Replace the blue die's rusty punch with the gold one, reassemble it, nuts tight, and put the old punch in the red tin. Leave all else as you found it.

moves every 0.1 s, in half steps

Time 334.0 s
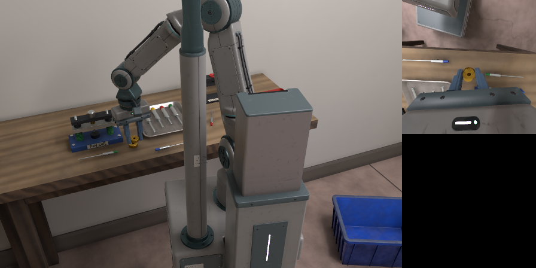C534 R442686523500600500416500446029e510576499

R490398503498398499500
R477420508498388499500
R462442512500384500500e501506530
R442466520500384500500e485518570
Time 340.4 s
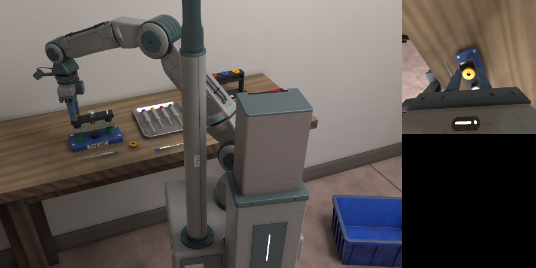C534 R392674538500600500486500599037e471595505

R503504500498398499500
R502502501498378499500
R502502501500376500500
R501500498500376500500
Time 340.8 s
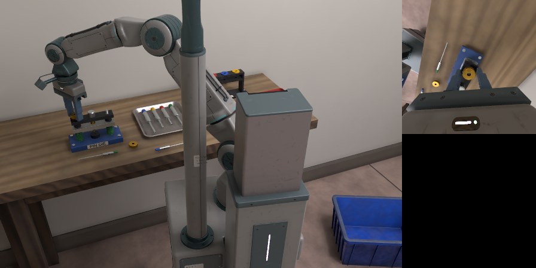C534 R393675538500600500416500554037e473596510

R501500498498376499500
R500500500498376499500
R499500502497376500500
R500498500497374500500e513510534
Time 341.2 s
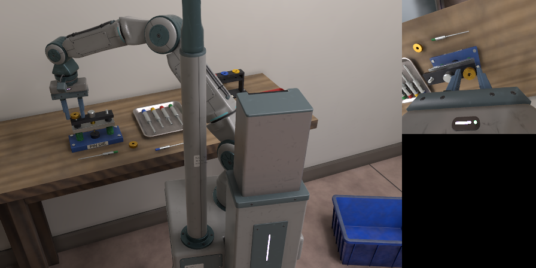C534 R393675538500600500405500469037e475597515

R500500500500374500500
R502500501500376500500
R501500498498376499500
R500502500498376499500
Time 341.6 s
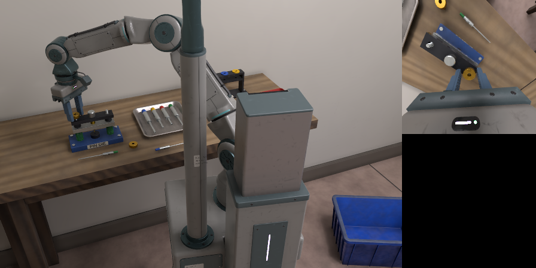C534 R393675538500600500465500406037e477599521

R500502500498376499500
R501498498499376502500e510516534
R500500500499376502500
R502500501500376500500
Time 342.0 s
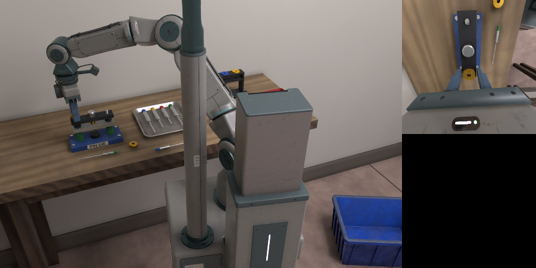C534 R393675538500600500550500413037e479602527

R500500500500376500500
R500500500498376499500
R500500500498376499500
R500500500500376500500e505526531
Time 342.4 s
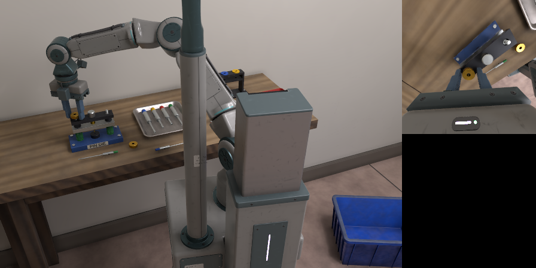C534 R393675538500600500599500484037e480606533

R500500500500376500500
R502500501500376500500
R500500500500394500500
R500500500500438500500
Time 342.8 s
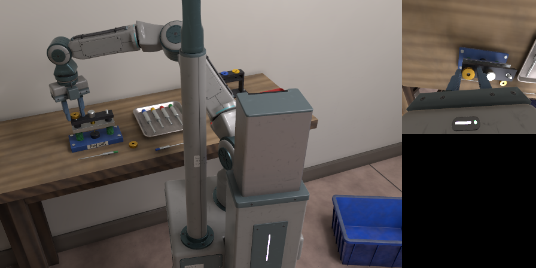C534 R393675538500600501580500559037e481611538

R500500500500480500463
R501500498500498500500
hold
hold
R503500500500520500500
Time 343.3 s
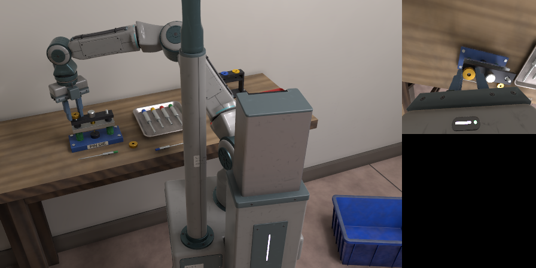C534 R393675538500600501578500562029e481611539

R503500500500564500500e500490493
R503500500500606500500
R503500500500624500500
R503500500500626500500
